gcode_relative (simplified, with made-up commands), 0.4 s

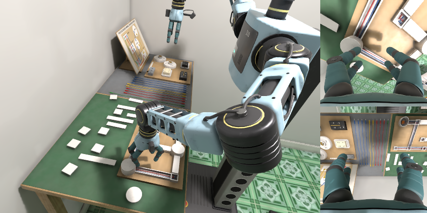R 390 -264 361, 0 0 -100, 0 100 0, 112, tips 19 -66 131, 19 66 131, -19 66 131, -19 -66 131. L 400 294 76, 0 0 -100, -85 -53 0, 54, tips 19 35 131, 19 -35 131, -19 -35 131, -19 35 131. Base. Camera 340 716 658, 6 -79 -62, -98 -15 10

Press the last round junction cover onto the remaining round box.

T1 G91 G1 X0.0 Y0.4 Z0.1
T2 G91 G1 X7.6 Y74.8 Z-2.2 A-0.2 B0.1 C15.8 S54.8
